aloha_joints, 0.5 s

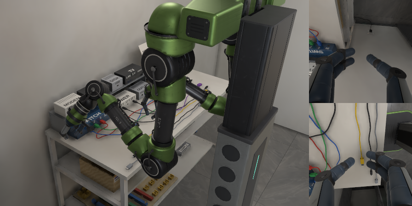R joints -19 -18 134 -9 -77 -159, 382 -124 910, 0 9 -100, -100 2 0, 24, tips 0 -21 145, 12 20 147, -12 20 146. L joints -3 -4 129 -41 -99 -95, 493 274 971, 43 -1 -90, 1 100 0, 24, tips 0 21 145, 12 -20 147, -12 -20 147. Torso joints 642. Base. Camera -386 949 1764, 49 -70 -51, -81 -59 3
[-0.047, -0.064, 2.248, -0.721, -1.722, -1.656, 0.19, 0.000, 0.021, 0.145, 0.012, -0.020, 0.147, -0.012, -0.020, 0.147, -0.332, -0.315, 2.342, -0.163, -1.342, -2.775, 0.19, 0.000, -0.021, 0.145, 0.012, 0.020, 0.147, -0.012, 0.020, 0.146, 0.642, 0.000, 0.000, 0.000]

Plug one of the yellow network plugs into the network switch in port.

[-0.059, -0.062, 2.249, -0.730, -1.729, -1.652, 0.19, 0.000, 0.021, 0.145, 0.012, -0.020, 0.147, -0.012, -0.020, 0.147, -0.315, -0.321, 2.344, -0.149, -1.330, -2.787, 0.19, 0.000, -0.021, 0.145, 0.012, 0.021, 0.147, -0.012, 0.020, 0.146, 0.642, -0.004, 0.075, -0.001]
